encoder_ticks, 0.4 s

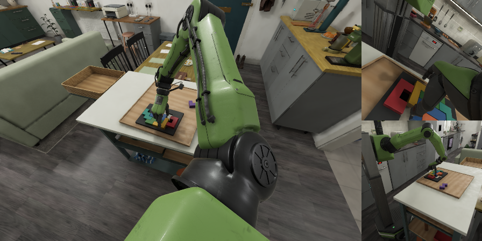R joints -56 135 90 58 43, 411 -330 64, -5 3 -100, -26 96 4, 55, tips 15 -1 124, 15 94 125, 6 43 74, -10 40 66. Torso joints 682. Base. Head -53 52. Camera 95 -61 571, 37 -50 -78, -80 -60 0
1415,3582,3070,2712,2532,55,15,-1,124,15,94,125,6,43,74,-10,40,66,682,0,0,2048,1442,2636

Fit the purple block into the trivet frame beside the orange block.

1433,3485,2966,2781,2644,33,15,15,124,15,77,125,6,43,74,-10,40,66,682,0,0,2048,1442,2636
